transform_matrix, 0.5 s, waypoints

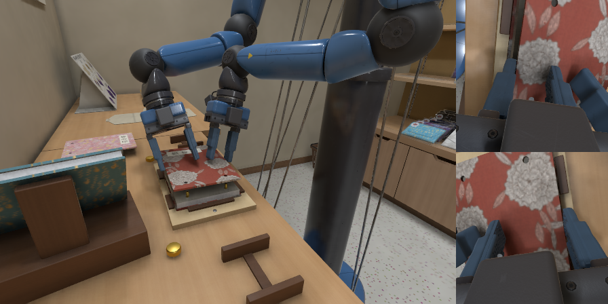R 379 139 78, -26 41 -87, 96 21 -18, 68. L 283 116 73, 24 30 -92, 93 21 31, 36. Base. Camera 348 662 323, -14 -90 -40, -99 16 0
right matrix: -0.109 0.960 -0.257 0.379 0.887 0.210 0.411 0.139 0.448 -0.184 -0.875 0.078; gripper: 0.068
left matrix: -0.287 0.927 0.241 0.283 0.930 0.209 0.303 0.116 0.231 0.311 -0.922 0.073; gripper: 0.036
base: 0.000 0.000 0.000

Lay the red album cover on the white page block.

right matrix: -0.124 0.952 -0.280 0.373 0.885 0.234 0.404 0.140 0.450 -0.197 -0.871 0.067; gripper: 0.066
left matrix: -0.304 0.920 0.248 0.285 0.925 0.222 0.309 0.118 0.229 0.323 -0.918 0.064; gripper: 0.035
